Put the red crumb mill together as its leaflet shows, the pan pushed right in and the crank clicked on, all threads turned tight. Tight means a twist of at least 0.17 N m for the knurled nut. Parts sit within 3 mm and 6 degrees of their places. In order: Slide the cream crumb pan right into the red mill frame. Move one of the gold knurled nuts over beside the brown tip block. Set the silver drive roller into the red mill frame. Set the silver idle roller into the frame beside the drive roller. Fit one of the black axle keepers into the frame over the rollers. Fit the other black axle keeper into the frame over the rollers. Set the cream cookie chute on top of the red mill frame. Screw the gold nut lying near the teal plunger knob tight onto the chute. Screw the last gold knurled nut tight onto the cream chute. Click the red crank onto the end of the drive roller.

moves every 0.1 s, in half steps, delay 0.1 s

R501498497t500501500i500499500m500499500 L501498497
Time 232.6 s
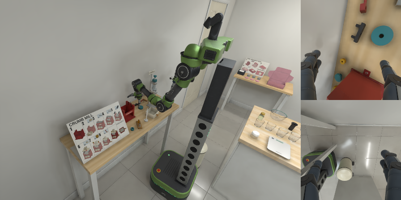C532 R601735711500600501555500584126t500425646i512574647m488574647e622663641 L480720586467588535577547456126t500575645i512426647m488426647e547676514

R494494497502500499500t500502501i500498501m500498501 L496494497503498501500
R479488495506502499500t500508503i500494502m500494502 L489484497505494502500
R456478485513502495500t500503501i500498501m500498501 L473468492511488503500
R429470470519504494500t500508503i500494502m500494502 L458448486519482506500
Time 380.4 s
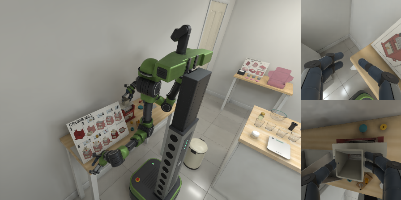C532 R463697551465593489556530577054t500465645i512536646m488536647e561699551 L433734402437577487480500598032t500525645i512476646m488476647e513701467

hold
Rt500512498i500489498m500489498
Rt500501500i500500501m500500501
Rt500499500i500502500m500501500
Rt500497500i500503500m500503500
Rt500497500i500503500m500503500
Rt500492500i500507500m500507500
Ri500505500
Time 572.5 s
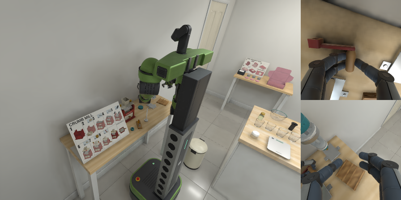C532 R565697640489577563599501517036t500473645i512526646m488526646e579701536 L511740631501600501547499588014t500515643i512483646m488484646e506672529

L500458497
L500466497
hold
L500490497
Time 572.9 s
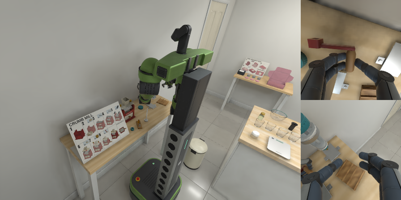C532 R565697640489577563599501517036t500473645i512526646m488526646e579701536 L511733631501600501547499588014t500515643i512483646m488484646e506673528

hold
hold
L500482497
L501466494500502503500
L498438487503508510500
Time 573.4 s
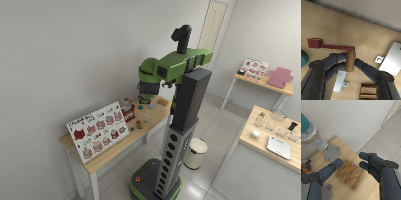C532 R565697640489577563599501517036t500473645i512526646m488526646e579701536 L511731631501600501547499588014t500515643i512483646m488484646e506673528

L493418478504514519500
L489414471507522527500
L485424466507526532500
L482438466506528535500
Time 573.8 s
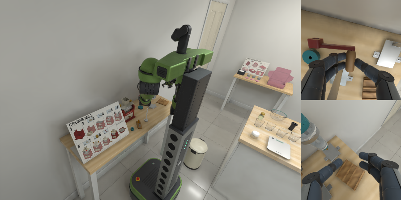C532 R565697640489577563599501517036t500473645i512526646m488526646e579701536 L509720629492600504554501584014t500515643i512484646m488484646e507676525

L479446468506528535500
L477452472506528535500
L477456475506528535500t500472485i500526488m500527487
L477458475506528535500
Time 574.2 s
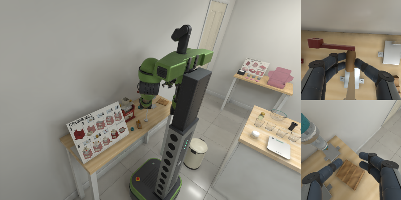C532 R565697640489577563599501517036t500473645i512526646m488526646e579701536 L505709623470594513568511573014t500515643i512484646m488484646e510681520

L475458476506528535500
L476458478505526536500
L476458481503526535500
L477458482503528535500
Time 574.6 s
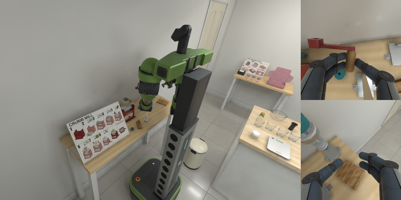C532 R565697640489577563599501517036t500473645i512526646m488526646e579701536 L500702620455587522575522563014t500515643i512484646m488484646e510683517

L477458482503528535500
L478458484503528535500
L480458483502528536500
L479458486502528536500
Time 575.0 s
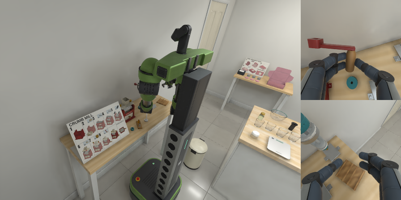C532 R565697640489577563599501517036t500473645i512526646m488526646e579701536 L495694618442574535578539549014t500515643i512484646m488484646e511686512

L482460486501530534500
L483460488501530534500
L484458489499528536500
L486460491499528536500
